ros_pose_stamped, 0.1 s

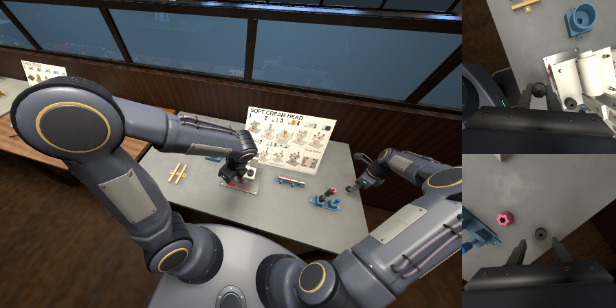R 531 -461 58, 0 0 -100, 79 -61 0, 52. L 330 109 209, 8 18 -98, 92 -38 1, 27. Base. Camera 44 20 743, 58 17 -79, 28 -96 0
right_pose: {position: {x: 0.5307, y: -0.4615, z: 0.0585}, orientation: {x: -0.897, y: -0.441, z: 0.000, w: 0.001}}
right_gripper: {position: 0.0523}
left_pose: {position: {x: 0.3295, y: 0.1092, z: 0.2094}, orientation: {x: -0.827, y: -0.553, z: -0.086, w: 0.054}}
left_gripper: {position: 0.0269}
base: {forward: 0.0000, left: 0.0000, turn_left: 0.000}

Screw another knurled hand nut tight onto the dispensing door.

right_pose: {position: {x: 0.5307, y: -0.4617, z: 0.0583}, orientation: {x: -0.897, y: -0.442, z: 0.000, w: 0.001}}
left_pose: {position: {x: 0.3718, y: 0.1203, z: 0.2451}, orientation: {x: -0.695, y: -0.711, z: -0.074, w: 0.076}}
left_gripper: {position: 0.0158}
base: {forward: 0.0001, left: 0.0002, turn_left: 0.000}
